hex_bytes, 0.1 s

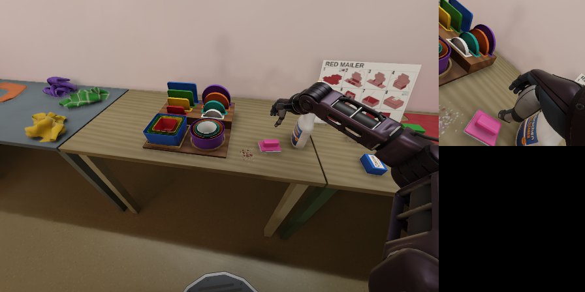R 216 366 515, -15 98 16, -2 -16 99, 46, tips 13 10 105, 18 69 105, 3 69 105, -11 69 102, -23 71 91. Base. Head -6 45. Camera 519, 0 71 71, 100 0 0

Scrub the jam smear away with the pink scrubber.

7D07D88AE83D7A97F46CD800800800800800800800800800800800800800800800800800800800800
